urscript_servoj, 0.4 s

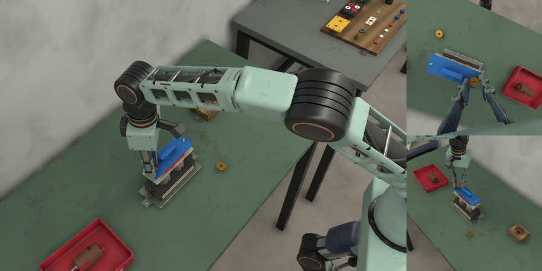R joints -21 44 -30 73 22 68 154, 626 36 1006, 0 0 -100, -27 96 0, 25. Torso joints 374. Base. Camera 333 531 1841, 19 -59 -79, -95 -31 1
servoj([-0.3642, 0.7757, -0.5231, 1.2704, 0.3861, 1.1918, 2.6940])
rq_move(209)
set_torso([0.374])
set_base([0.000, 0.000, 0.0000])

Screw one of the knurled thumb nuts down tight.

servoj([-0.3611, 0.7752, -0.5212, 1.2655, 0.3835, 1.1964, 2.6864])
rq_move(181)
set_base([0.000, 0.000, -0.0001])
